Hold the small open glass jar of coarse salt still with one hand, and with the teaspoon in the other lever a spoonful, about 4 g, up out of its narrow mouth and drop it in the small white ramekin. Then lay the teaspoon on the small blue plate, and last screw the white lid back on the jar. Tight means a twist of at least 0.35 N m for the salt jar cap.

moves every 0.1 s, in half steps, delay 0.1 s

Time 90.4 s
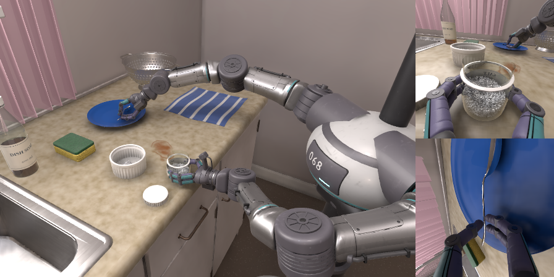C535 R435613447425565494565576506003t500492596i508507597m492506596e521574445 L486614386413514547548500588051t500533595i508470596m492470596e541591316

Rt500495500
hold
Rm500503501
hold
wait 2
R509488501
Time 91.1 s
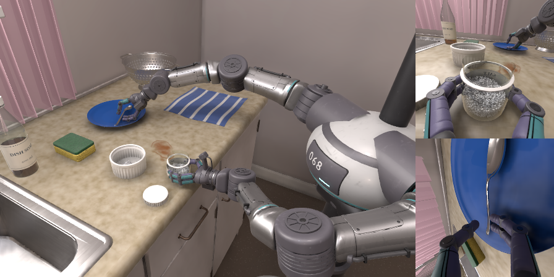C535 R435613447425565494565576506014t500487596i508512597m492512597e521574445 L486614386413514547548500588051t500533595i508470596m492470596e541591316

R520472500
R528454499504496500500
R531444495511488500500t500498500i500502500m500501500e530434509
R524454481528470499500t500495500i500505500m500505500e520448500
R518472466547450497500t500492500i500508500m500508500e510466493
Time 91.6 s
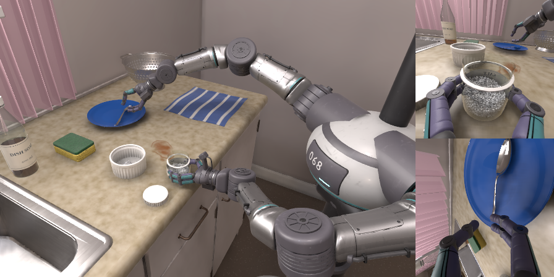C535 R441603446425566493564575515015t500486596i508513597m492513597e526562447 L486614386413514547548500588051t500532595i508470596m492470596e541591316

R513486455558434497500t500490500i500511500m500511500e503484492
R509492450563426499500t500489500i500512500m500512500
R509494450564424501500t500488500i500512500m500512500
R511494450564422501500t500488500i500512500m500512500
R511494450562422502500t500488500i500512500m500512500
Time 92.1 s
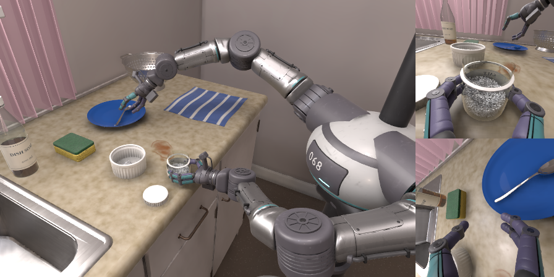C535 R444599432434574485524539589049t500469596i508530597m492530597e527557445 L486614386413514548548500588051t500533595i508470596m492470596e540591316

R513496449558420503500t500488500i500512500m500512500
R513498449558418503500
R513498449556418504500m500505499
R515498450554418505500
R516498452552416504500e491504489
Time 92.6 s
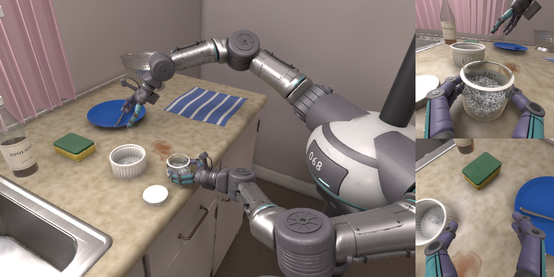C535 R448599419444581481457492590072t500458596i508541597m492541597e525556442 L486614386413514547548500588051t500533595i508470596m492470596e541591316

R516498452550414505500e488506488
R516498452548414505500e490502482
R518498451546412506500
R520500450545412504500
R521500452544410505500
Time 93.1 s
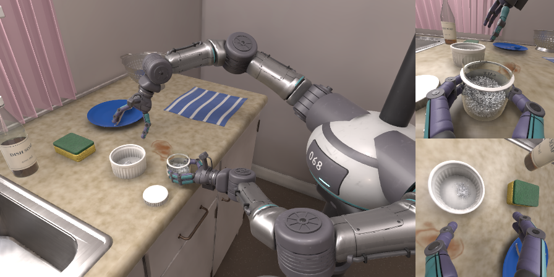C535 R453599405458589480409460510073t500457596i508541597m492542597e522556435 L486614386413514547548500588051t500533595i508470596m492470596e541591316

R521500452539410505500
R521500452537408504500
R521500454537408504500
R521500454535406505500e488506472
R522500456532406504500e487508471
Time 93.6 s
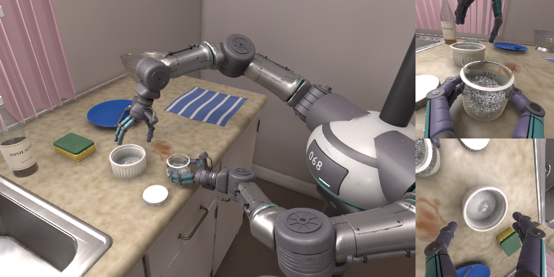C535 R458599393471594481435466432073t500457596i508541597m492542597e519556429 L486614386413514547548500588051t500533595i508470596m492470596e541591316

R522504456531406502500e488510468
R524506455529404501500e489508465
R524508455526404500500
R525508457523404499500
R528508458523402497500
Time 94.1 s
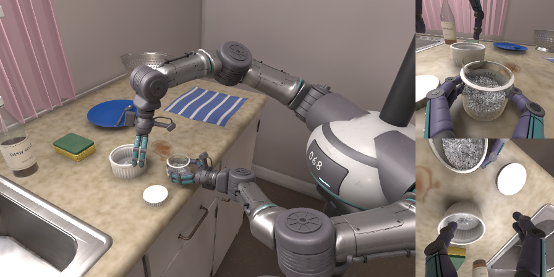C535 R466601379486598488525492404073t500457596i508541597m492542597e516558418 L486614386413514547548500588051t500533595i508470596m492470596e541591316

R526510458520402496500
R526512458517402495500
R526514458517404493500
R525514463513412494500
R521514469510426493500
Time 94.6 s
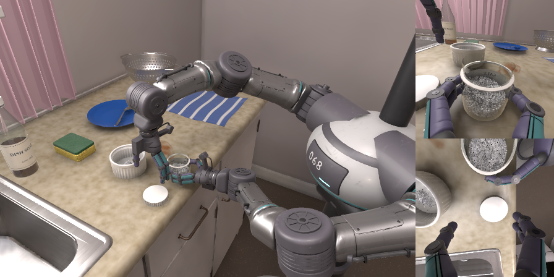C535 R473605368498600497592501460073t500457596i508541597m492542597e515561407 L486614386413514547548500588051t500533595i508470596m492470596e541591316

R513508484507458495500
R504502494502486499500
hold
hold
R500520500e494516507
